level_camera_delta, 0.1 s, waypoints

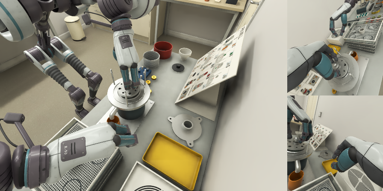R -62 360 135, 36 88 32, 89 -43 16, 15, tips 21 40 153, 30 76 154, 6 75 154. L -60 352 363, -1 100 0, -41 0 91, 37, tips 21 -29 153, 34 -86 155, 9 -86 154. Base. Camera 540, 0 77 63, 100 -1 0

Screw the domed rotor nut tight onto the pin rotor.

R500499500500501501500t499500499i500500500m500500500 L499499498500438499501t500500500i500500499m500500500 B500500500
